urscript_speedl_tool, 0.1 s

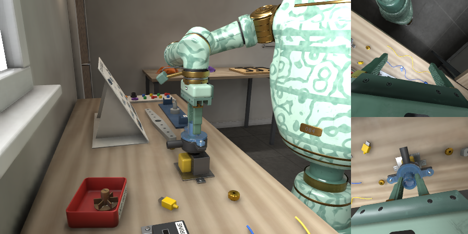R 51 237 667, 0 100 0, -25 0 97, 31. L 379 80 375, 1 100 1, 60 0 -80, 110. Base. Camera 366, 0 30 95, 100 0 0

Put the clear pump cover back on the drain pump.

speedl(in_tool([-0.001, 0.001, 0.021, 0.00, 0.00, 0.00]), a=5) # right
rq_move(206) # right
speedl(in_tool([0.000, 0.000, 0.000, 0.00, 0.00, 0.00]), a=5) # left
rq_move(0) # left
set_base([0.000, 0.000, 0.00])
